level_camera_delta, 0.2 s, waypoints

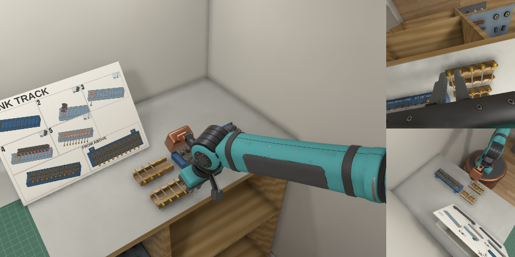R -1 773 675, -20 94 28, -81 0 -59, 15. Camera 824, 0 64 77, 100 0 0

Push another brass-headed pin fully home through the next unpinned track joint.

R500517509
